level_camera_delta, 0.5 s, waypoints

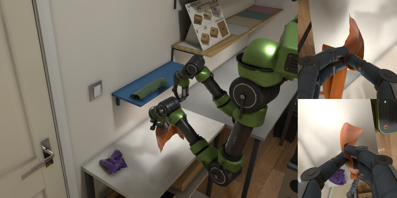R 166 762 1329, -4 100 3, 67 5 -74, 0, tips 0 -5 146, 12 5 147, -12 7 147. L 72 859 1216, 18 89 43, -89 -4 46, 0, tips 0 7 143, 12 -7 145, -12 -6 145. Camera 1093, 1 50 87, 100 -1 0

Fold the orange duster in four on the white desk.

R493486497495500506500t500513494i500490495m500489495 L526539529533489481500t500495498i500503499m500504499
